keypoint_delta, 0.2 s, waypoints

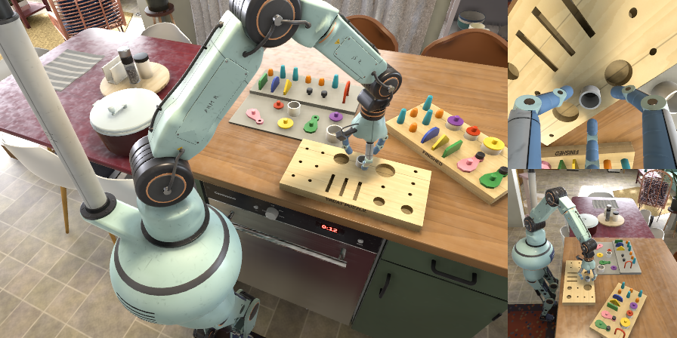R 268 706 698, 2 100 1, 9 -1 100, 64, tips 0 -41 147, 34 20 146, -35 20 146. Base. Camera 1690, -4 73 68, 100 6 0

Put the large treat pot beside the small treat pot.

R487483530501500503500500494t500500500i500500500m500500500 B500500500
